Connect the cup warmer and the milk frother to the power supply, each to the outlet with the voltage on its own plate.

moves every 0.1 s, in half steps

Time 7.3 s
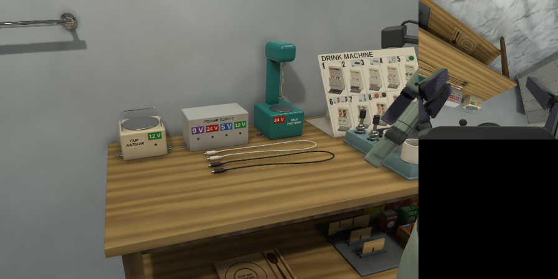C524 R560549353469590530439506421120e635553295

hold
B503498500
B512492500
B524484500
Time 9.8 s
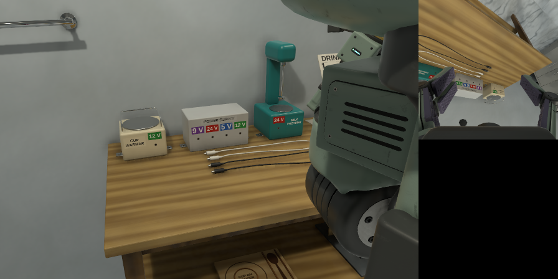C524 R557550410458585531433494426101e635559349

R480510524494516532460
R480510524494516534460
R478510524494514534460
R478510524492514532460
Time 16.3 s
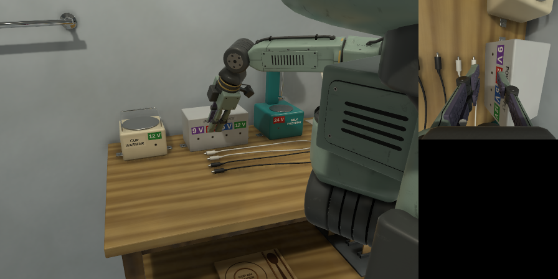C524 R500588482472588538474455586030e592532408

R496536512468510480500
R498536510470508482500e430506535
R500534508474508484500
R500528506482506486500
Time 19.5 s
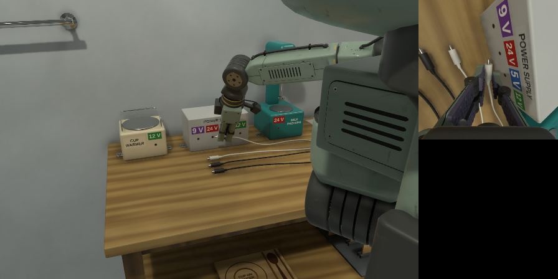C524 R509599485486588545504455589011e593532407

R538484500524526514500
R542486500522526516500
R546486500520526516500
R548488500518526516500
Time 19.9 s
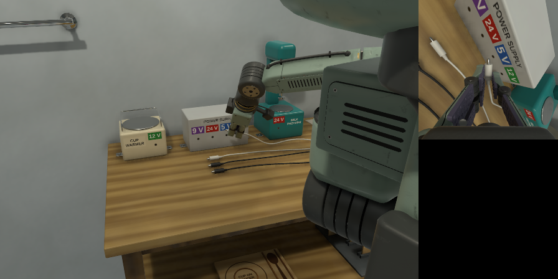C524 R517595485487578562527443577011e603533400

R552490500514528518500
R556492503510528520500e534512470
R560494503504530520500e530512472
R560498503496530518500
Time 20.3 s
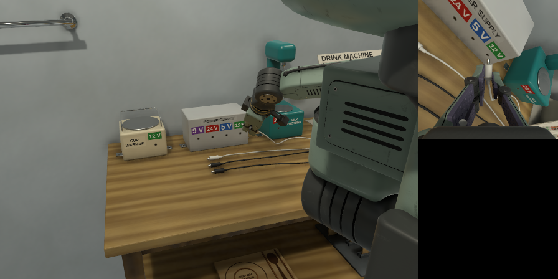C524 R531593485492569571553442562011e611536393

R556500505488530516500
R554502505484528516500
R550504504480528516500
R548504506478526514500e502496496
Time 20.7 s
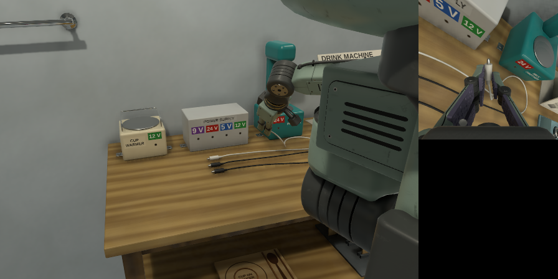C524 R541593486497575566570455555011e614538390

R542506508476524512500
R540508508474524512500
R536508508472522510500
R534508510472520510500
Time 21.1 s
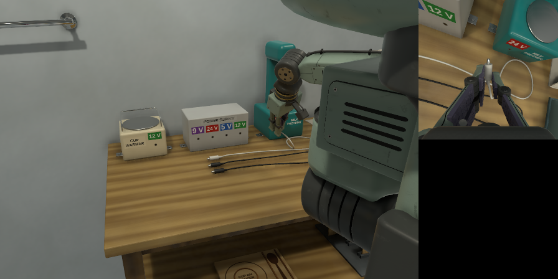C524 R552595488500588548584474547011e613538392

R530510512472520510500
R526512514472520508500
R522514518470520508500
R518516518472520506500e462504538
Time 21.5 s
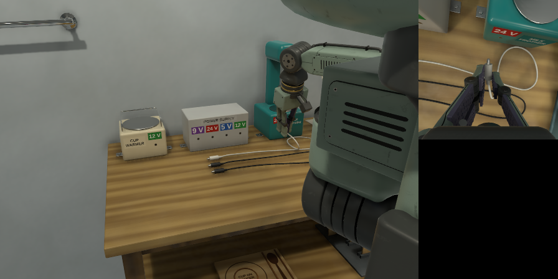C524 R557597491499596528592490538011e608541399

R514514520474520506500
R508512520476516504500
R502514522482512502500
R498514522490506500500
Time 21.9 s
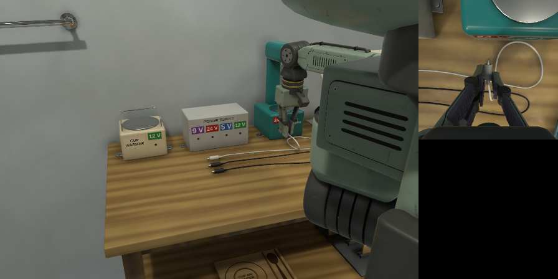C524 R559600495498599510596499527011e598543407

R498510514496502500500
hold
hold
hold
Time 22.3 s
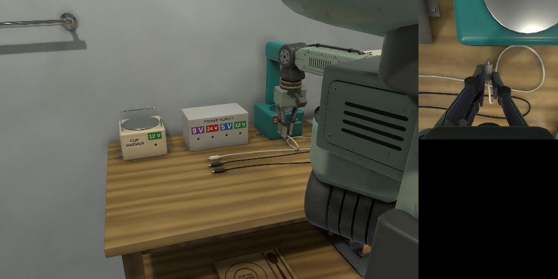C524 R559602497498600508596500526011e596544409

R498498514
R494496526
R494498526
R494500520
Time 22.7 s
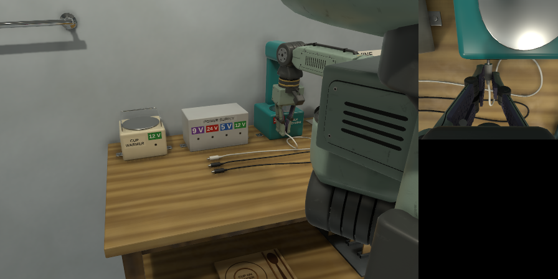C524 R558601501498600508596500526011e591545412

R496500518
R496500516
R498500516
R496500518
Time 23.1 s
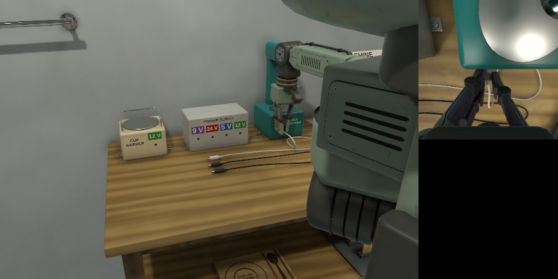C524 R557601503498600507596500527011e587546414

hold
hold
hold
hold
R498500514
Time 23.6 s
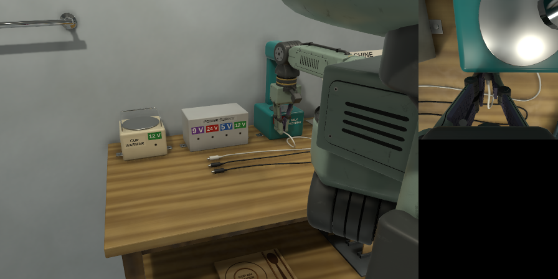C524 R557601504498600506596500527011e586546415

R496500518
hold
hold
R500500506
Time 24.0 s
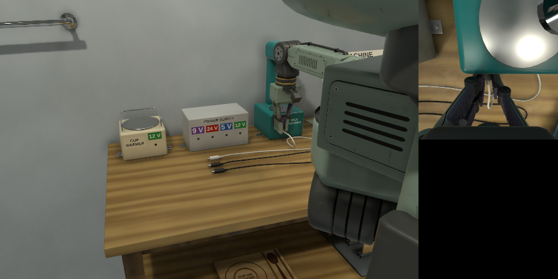C524 R557601505498600506596500527011e585546415

R502500498e524492484
R502500496e520492486
hold
hold
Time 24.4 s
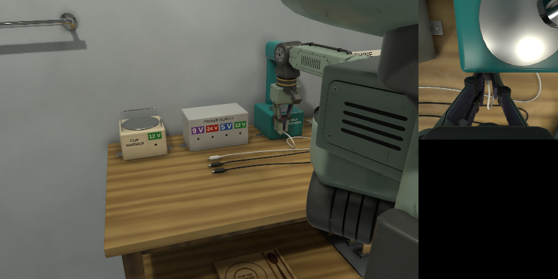C524 R557601504498600508596500526011e588545414

R502500500500500500518
hold
R500500502
hold
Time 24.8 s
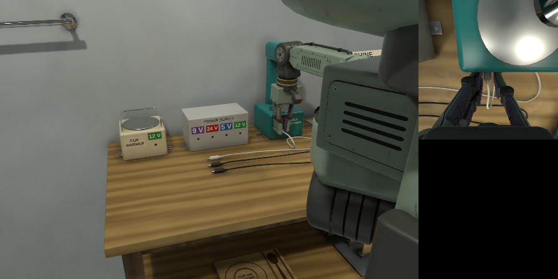C524 R558601504498600509596500526019e588545414

hold
hold
hold
hold
R498482488
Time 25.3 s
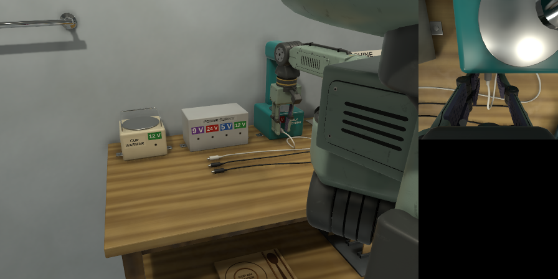C524 R557601504498600508596500526030e587545414

R494466480504498500500
R490466480514492498500
R486478484524484496500
R482484488528480494500e550478458
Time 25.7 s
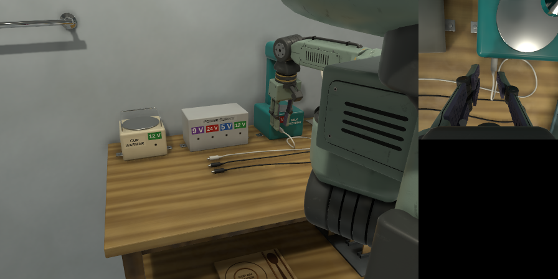C524 R555595500499598521594494534030e596541408

R480482486530480494500
R476484484530478494500
R474486486530478492500
R472488486530478490500
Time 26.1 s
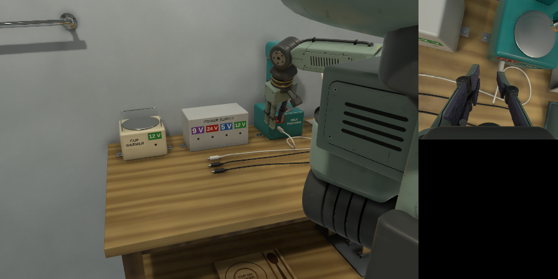C524 R549591497500590543587479545030e605537400

R470490486530478492500
R468492486530478490500
R468492484528478488500e516490480
R464494482526476486500e512486482
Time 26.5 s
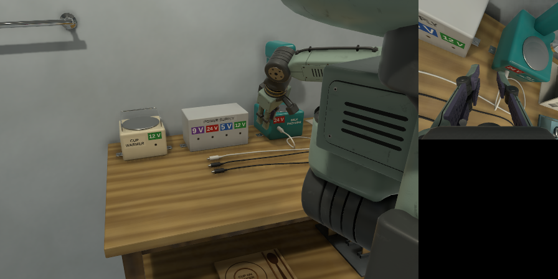C524 R542589494498578562575461553030e609536395

R460494482524474486500
R456494482520474484500
R452496480516472482500
R448500478508470480500e488484506
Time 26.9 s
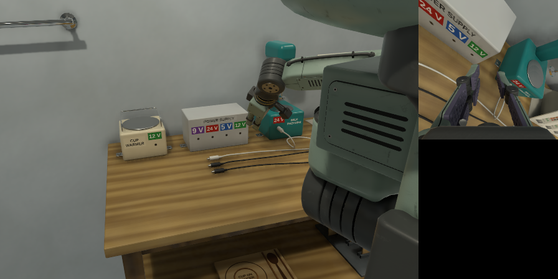C524 R532588489493570571558444560030e610534394

R446502477502468480500
R448502478494468480500e484502518
R450506478486470480500e482510524
R456508482480472482500
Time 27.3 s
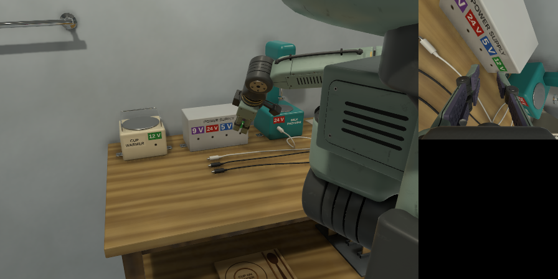C524 R523589485489574566536441572030e606533397

R458508484478474484500
R462506484476476486500
R464508484474476486500
R468510484472476486500
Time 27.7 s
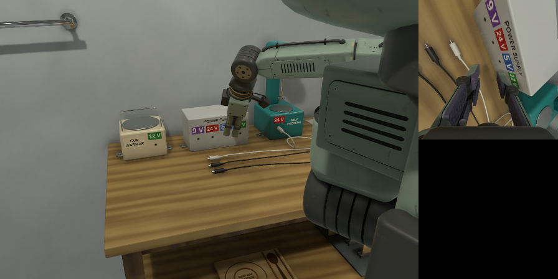C524 R514591482487586550514452587030e598531403

R470512486472476488500
R470512486470478490500
R474514488470478490500
R474514488470478490500e450510532
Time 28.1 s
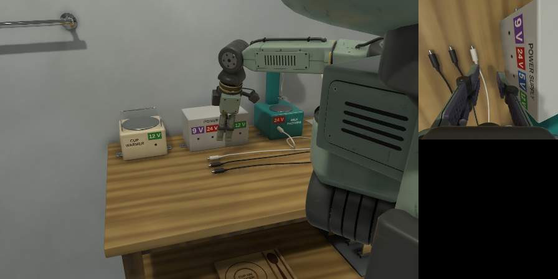C524 R507594478488596524493475597030e589534410

R478516488470480492500e450512530
R480516490472480492500
R484518492474482494500
R488518494480486496500
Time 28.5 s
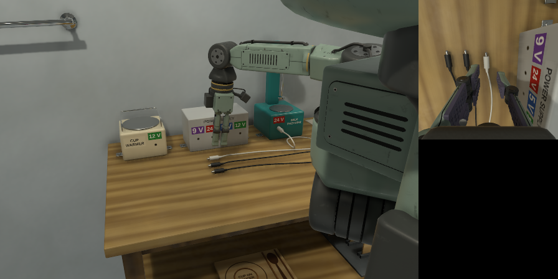C524 R503597476491600502478496597030e579537416

R492520496488492498500
R496512498494496498500
R500504500
hold
hold
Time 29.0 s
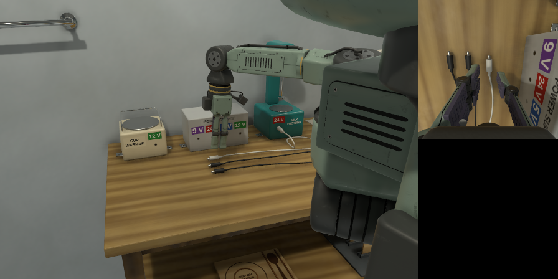C524 R502599476492600497475501597030e575540418

R500524502500498502495
R500546504502496502500e506520502
R500550502502496500500e502520504
R500540500e502514502
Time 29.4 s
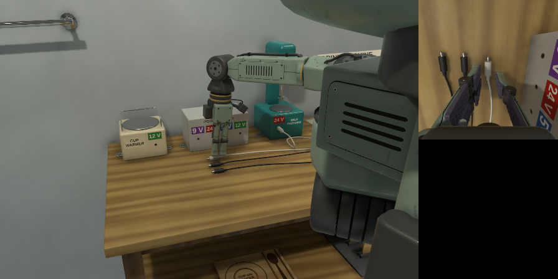C524 R502607476491600498473500596025e576543419

R500528500
R500514500500500500475
R500506500
R500504500
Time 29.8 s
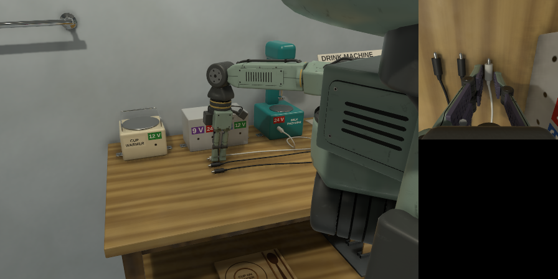C524 R502611476492600498473500596015e576545419

R500504502
hold
hold
R500488500500502500500
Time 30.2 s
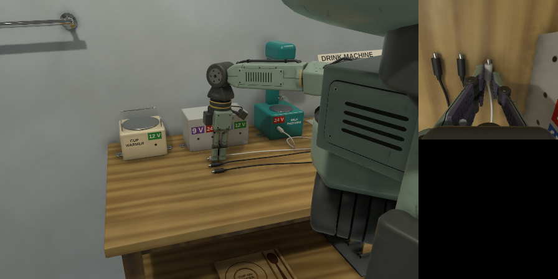C524 R502611476492600498473500596011e576545419

R500474500502508500500
R500472500506518502500
R502484500508528502500
R502492502508534502500e512482492
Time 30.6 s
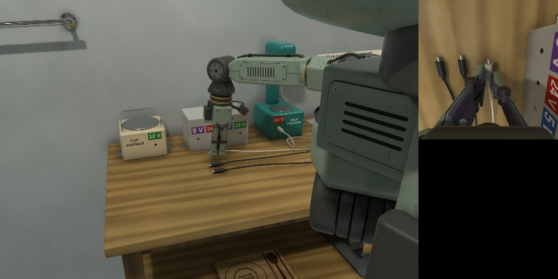C524 R502607476491600502482497598011e578542418

R500492502508536502500e508476492
R500490500506536502500
R502490500506536504500
R502492500506538504500
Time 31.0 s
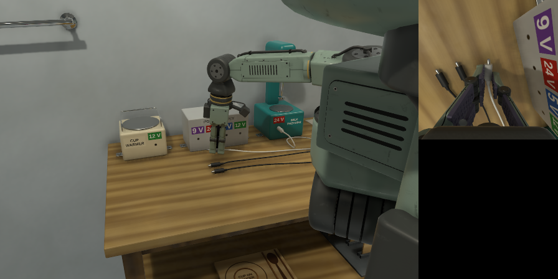C524 R502605476491599510513491599011e580538416

R500490500504538506500
R500492500502536506500
R502492502502536504500e502482494
R502490502502536504500e500480494
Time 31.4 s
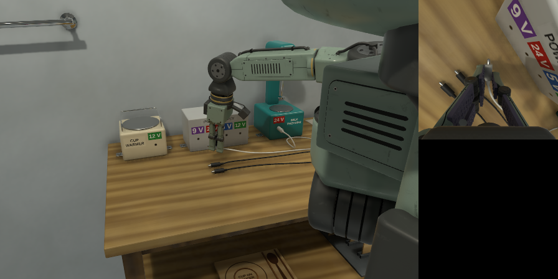C524 R503603476491598515541490591011e582536415

R500490502500536504500e498486496
R502492502498538506500e496488498
R502492502496538506500
R502492504496538504500
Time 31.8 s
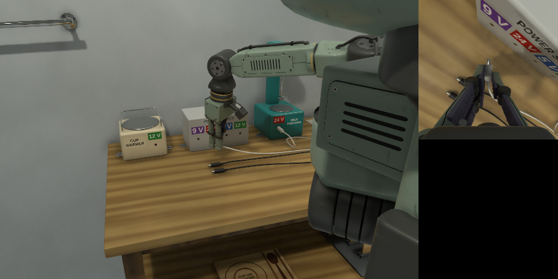C524 R503601477492598517562492578011e581533414

R500494506494536502500
R500496506494536502500
R498498508494536502500
R498500508492538502500e480494506
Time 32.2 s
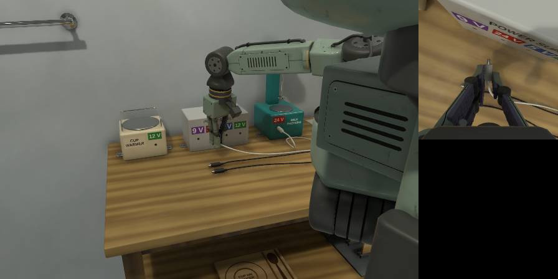C524 R503600478495599514583497555011e578532415

R500504506492536502500e480494506
R500502508494534500500
R498502508494532500500
R498506512496522500500
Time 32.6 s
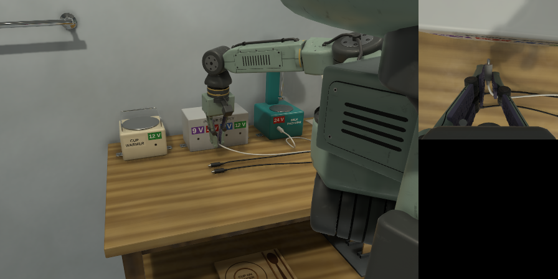C524 R503600480497599510595500531011e574532417

R496510516498512500500
R498508512
hold
hold
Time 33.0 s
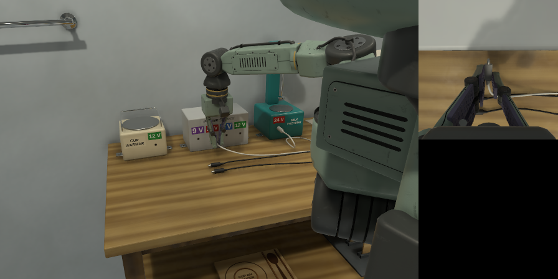C524 R502602482498600509597500526011e572533418

hold
R496496512500498500500
R492496522500496500500
R492498522
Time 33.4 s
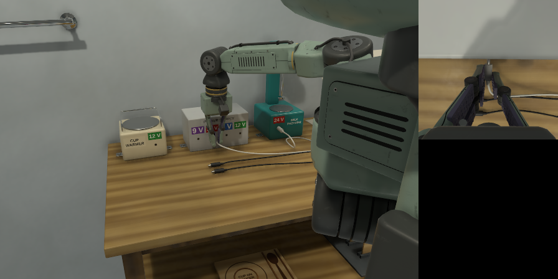C524 R501601485497600509596500528011e570534419

R496500520
R496500518
R494500516
R496500516
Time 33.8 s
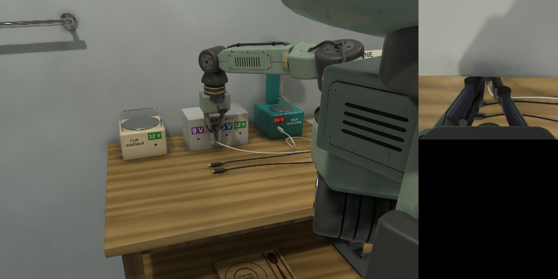C524 R501601488498600508596500528011e566536420

R496500516
Re492496502
hold
R498500508
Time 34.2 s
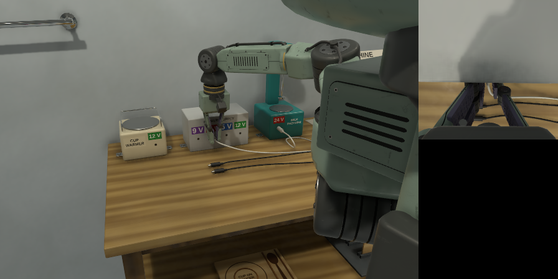C524 R500601489498600508596500528011e565536420

hold
R498500510
R496500514
R496500516
R494500518
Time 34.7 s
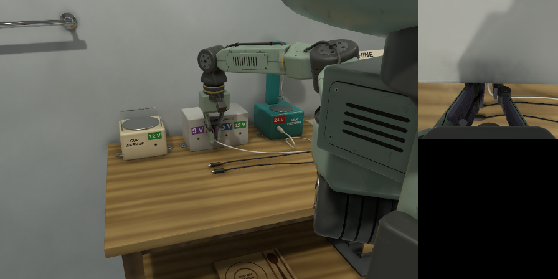C524 R500601489498600507596500528011e564536420

hold
hold
R498500506
R500500498
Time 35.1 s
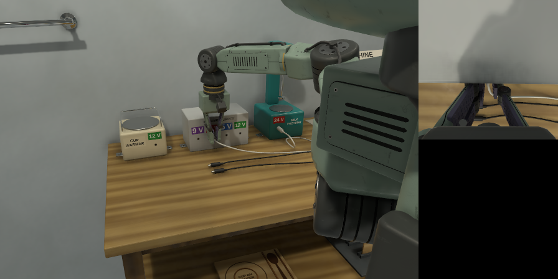C524 R500601489498600508596500528011e565536420

R500500496
hold
R500498498
hold
R500498498498500500518
R500498500
